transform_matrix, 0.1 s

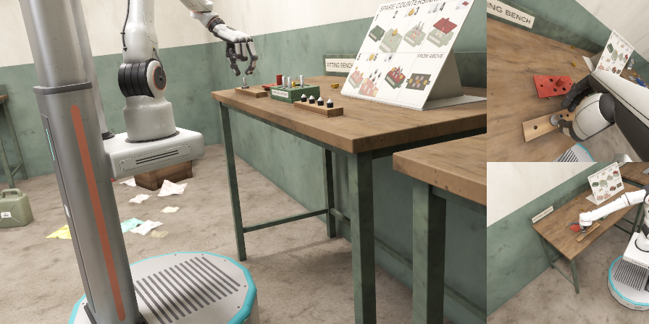R 549 191 953, 2 -4 -100, 48 -88 4, 29, tips 21 41 176, 34 91 178, 9 91 178, -14 57 94, -30 55 85. Base. Camera -375 -1227 1058, 50 82 -28, 83 -55 -11
matrix: 0.876 0.482 0.021 0.549 0.482 -0.875 -0.035 0.191 0.001 0.041 -0.999 0.953; gripper: 0.029; thumb: 0.021 0.041 0.176; index: 0.034 0.091 0.178; middle: 0.009 0.091 0.178; ring: -0.014 0.057 0.094; little: -0.030 0.055 0.085
base: 0.000 0.000 0.000

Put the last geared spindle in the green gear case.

matrix: 0.876 0.483 0.021 0.548 0.483 -0.875 -0.034 0.191 0.001 0.040 -0.999 0.946; middle: 0.009 0.092 0.178; little: -0.030 0.056 0.084
